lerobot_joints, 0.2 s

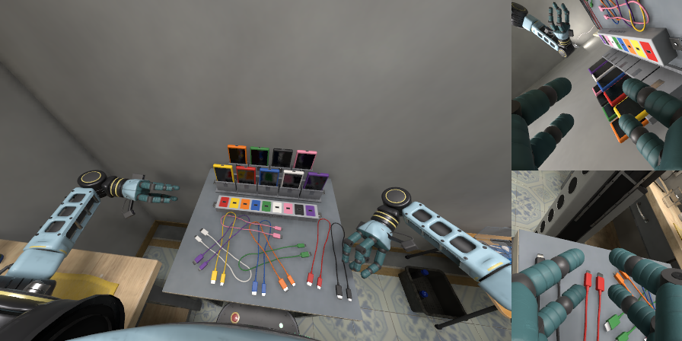R joints 29 58 -49 89 119 -111 -72, 281 -245 101, -74 54 -39, 19 73 65, 20, tips 19 -18 131, 19 18 131, -19 18 131, -19 -18 131. L joints -2 50 8 79 127 -96 -131, 408 322 155, 11 -97 -21, 58 23 -78, 42, tips 19 29 131, 19 -29 131, -19 -29 131, -19 29 131. Torso joints 742. Base. Camera 131 10 620, 66 8 -75, 13 -99 0
{"right_j1.pos": 28.8, "right_j2.pos": 58.0, "right_j3.pos": -48.5, "right_j4.pos": 89.0, "right_j5.pos": 119.5, "right_j6.pos": -110.7, "right_j7.pos": -72.1, "right_grip.pos": 18, "right_thumb_x.pos": 18.6, "right_thumb_y.pos": -17.9, "right_thumb_z.pos": 130.9, "right_index_x.pos": 18.6, "right_index_y.pos": 18.1, "right_index_z.pos": 130.9, "right_middle_x.pos": -18.6, "right_middle_y.pos": 18.1, "right_middle_z.pos": 130.9, "right_ring_x.pos": -18.6, "right_ring_y.pos": -18.2, "right_ring_z.pos": 131.0, "left_j1.pos": -1.9, "left_j2.pos": 49.7, "left_j3.pos": 7.8, "left_j4.pos": 79.5, "left_j5.pos": 127.1, "left_j6.pos": -96.0, "left_j7.pos": -131.4, "left_grip.pos": 38, "left_thumb_x.pos": 18.6, "left_thumb_y.pos": 29.3, "left_thumb_z.pos": 130.8, "left_index_x.pos": 18.6, "left_index_y.pos": -29.2, "left_index_z.pos": 131.2, "left_middle_x.pos": -18.6, "left_middle_y.pos": -29.2, "left_middle_z.pos": 131.2, "left_ring_x.pos": -18.6, "left_ring_y.pos": 29.0, "left_ring_z.pos": 131.4, "t1.pos": 741.8, "forward.pos": 0.0, "left.pos": 0.0, "turn_left.pos": 0.0}

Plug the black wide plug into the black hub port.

{"right_j1.pos": 40.4, "right_j2.pos": 51.0, "right_j3.pos": -65.7, "right_j4.pos": 85.9, "right_j5.pos": 115.0, "right_j6.pos": -114.1, "right_j7.pos": -56.4, "right_grip.pos": 18, "right_thumb_x.pos": 18.6, "right_thumb_y.pos": -18.1, "right_thumb_z.pos": 131.0, "right_index_x.pos": 18.6, "right_index_y.pos": 18.2, "right_index_z.pos": 131.1, "right_middle_x.pos": -18.6, "right_middle_y.pos": 18.2, "right_middle_z.pos": 131.1, "right_ring_x.pos": -18.6, "right_ring_y.pos": -18.5, "right_ring_z.pos": 131.1, "left_j1.pos": -1.9, "left_j2.pos": 49.7, "left_j3.pos": 7.7, "left_j4.pos": 79.4, "left_j5.pos": 127.1, "left_j6.pos": -96.0, "left_j7.pos": -131.5, "left_grip.pos": 38, "left_thumb_x.pos": 18.6, "left_thumb_y.pos": 29.3, "left_thumb_z.pos": 130.8, "left_index_x.pos": 18.6, "left_index_y.pos": -29.3, "left_index_z.pos": 131.4, "left_middle_x.pos": -18.6, "left_middle_y.pos": -29.3, "left_middle_z.pos": 131.4, "left_ring_x.pos": -18.6, "left_ring_y.pos": 29.3, "left_ring_z.pos": 131.4, "t1.pos": 742.3, "forward.pos": 0.0, "left.pos": 0.0, "turn_left.pos": 0.0}
